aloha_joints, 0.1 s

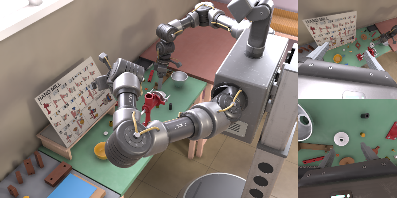R joints 84 35 -97 100 -72 -5 133, 518 -205 787, 3 16 -99, -36 92 13, 80. L joints 123 67 -94 131 -59 2 -55, 511 272 1117, 60 -45 -66, -60 -80 0, 110. Torso joints 664. Base. Camera -105 1089 1908, 36 -67 -65, -88 -47 0
[2.143, 1.163, -1.636, 2.278, -1.028, 0.028, -0.964, 1.00, 1.462, 0.604, -1.691, 1.751, -1.252, -0.081, 2.328, 0.73, 0.664, 0.000, 0.000, 0.000]

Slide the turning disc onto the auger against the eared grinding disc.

[2.143, 1.163, -1.636, 2.279, -1.027, 0.027, -0.963, 1.00, 1.525, 0.526, -1.812, 1.701, -1.266, -0.065, 2.399, 0.73, 0.664, 0.000, 0.000, 0.000]
